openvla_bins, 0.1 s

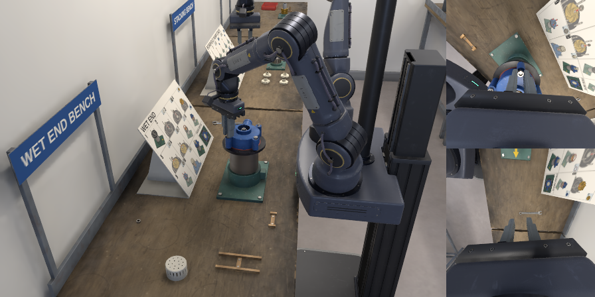R 83 -387 1567, 3 86 51, -100 1 5, 25. L 18 -54 1364, 3 85 52, -65 -38 65, 12. Base. Camera 888, -3 -85 -52

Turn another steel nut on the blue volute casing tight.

128 128 128 128 128 128 58 128 128 128 128 165 152 22 128 128 128
